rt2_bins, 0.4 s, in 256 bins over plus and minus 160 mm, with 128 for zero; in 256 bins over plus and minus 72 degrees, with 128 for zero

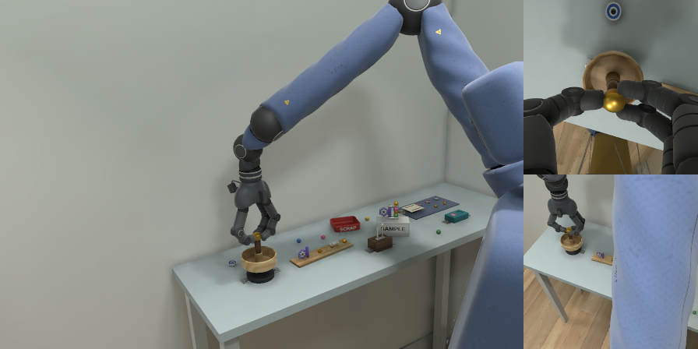R 708 22 964, 1 0 -100, -3 -100 0, 12, tips 0 -17 158, 15 17 159, -15 17 159. Camera -81 794 1505, 66 -68 -30, -73 -67 -8

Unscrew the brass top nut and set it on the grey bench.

0 127 128 128 127 128 200 255 128 128 128 128 128 128 128 128 128
